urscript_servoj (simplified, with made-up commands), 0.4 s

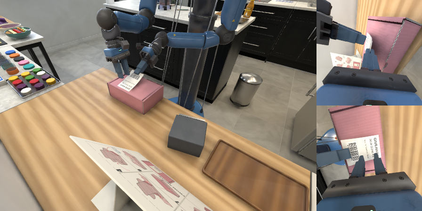R joints -14 19 88 14 -102 105, 539 -49 927, 2 26 -97, 100 3 3, 28. L joints -51 -7 98 -56 -58 159, 475 -22 916, 89 3 -46, -46 -1 -89, 0. Torso joints 749. Base. Camera 926 447 1293, -59 -44 -68, -62 79 2
right: servoj([-0.2363, 0.3337, 1.5423, 0.2525, -1.7877, 1.8413])
right: rq_move(178)
left: servoj([-0.8917, -0.1153, 1.7102, -0.9790, -1.0171, 2.7811])
left: rq_move(254)
set_torso([0.749])
set_base([0.000, 0.000, 0.0000])

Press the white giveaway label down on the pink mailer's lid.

right: servoj([-0.2560, 0.3263, 1.4639, 0.2492, -1.6955, 1.8391])
left: servoj([-0.8798, -0.1044, 1.6832, -0.9003, -1.0277, 2.7430])
left: rq_move(250)
set_base([0.000, 0.000, -0.0002])
